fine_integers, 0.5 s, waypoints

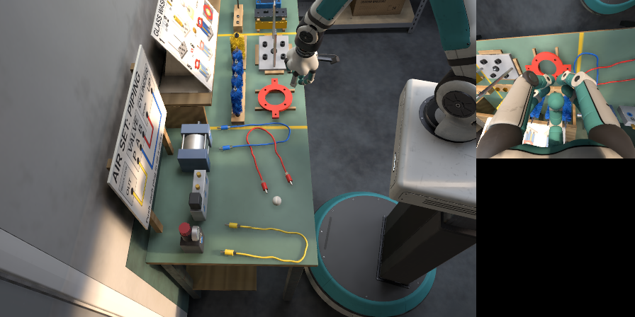R 467 -229 210, 12 -14 -98, 69 72 -2, 21, tips 0 -16 146, 15 -5 147, 11 15 146, 13 -17 94, -17 -6 147. Base. Camera 354 636 1150, 20 -47 -86, -96 -29 -6
46738,-22932,21003,11087,27582,-1301,2070,0,-1571,14612,1550,-496,14667,1108,1488,14638,1251,-1659,9378,-1725,-567,14686,0,0,0

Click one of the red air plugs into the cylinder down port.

53675,-13093,16689,15479,22553,2973,2059,0,-1582,14618,1543,-485,14669,1089,1462,14623,1257,-1658,9350,-1692,-583,14624,-3,1,0
